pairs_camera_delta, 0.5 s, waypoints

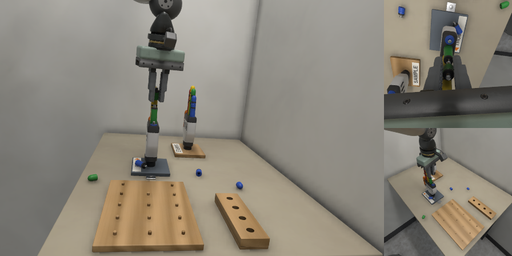R -91 -80 735, -13 95 28, -92 -1 -40, 15. Base. Camera 281, 10 -97 -20

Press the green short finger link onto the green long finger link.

position x=+5 y=-26 z=-5 grip=-15 | base forward=+0 left=+0 turn_left=+0.0
